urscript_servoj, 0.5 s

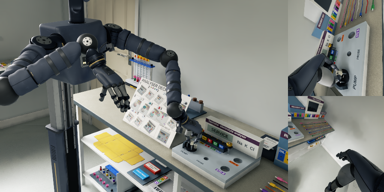R joints 68 61 -46 126 64 -96 53, 487 -257 459, 0 0 -100, 100 0 0, 96, tips 15 -12 123, 21 106 124, 4 106 125, -13 107 122, -28 104 102. L joints 73 21 -114 72 44 -78 99, 596 217 113, -16 26 -95, -84 -55 -1, 4, tips 15 -33 124, 17 -57 126, 7 -45 63, -10 -43 56, -22 -42 51. Torso joints 918. Base. Camera 1116 -1002 894, -52 76 -39, 82 57 3
servoj([1.1841, 1.0678, -0.7988, 2.1971, 1.1111, -1.6677, 0.9233]) # right
rq_move(0) # right
set_thumb([0.015, -0.012, 0.123]) # right
set_index([0.021, 0.106, 0.124]) # right
set_middle([0.004, 0.106, 0.125]) # right
set_ring([-0.013, 0.107, 0.122]) # right
set_little([-0.028, 0.104, 0.102]) # right
servoj([1.2804, 0.3656, -1.9830, 1.2508, 0.7693, -1.3628, 1.7239]) # left
rq_move(245) # left
set_thumb([0.015, -0.033, 0.124]) # left
set_index([0.017, -0.057, 0.126]) # left
set_middle([0.007, -0.045, 0.063]) # left
set_ring([-0.010, -0.043, 0.056]) # left
set_little([-0.022, -0.042, 0.051]) # left
set_torso([0.918])
set_base([0.000, 0.000, 0.0000])

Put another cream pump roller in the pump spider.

servoj([1.2577, 0.3529, -1.9912, 1.2280, 0.7435, -1.3571, 1.7412]) # left
rq_move(255) # left
set_thumb([0.018, -0.045, 0.120]) # left
set_index([0.018, -0.046, 0.122]) # left
set_middle([0.007, -0.045, 0.064]) # left
set_ring([-0.010, -0.044, 0.056]) # left
set_little([-0.021, -0.042, 0.051]) # left
set_base([0.000, 0.000, -0.0003])
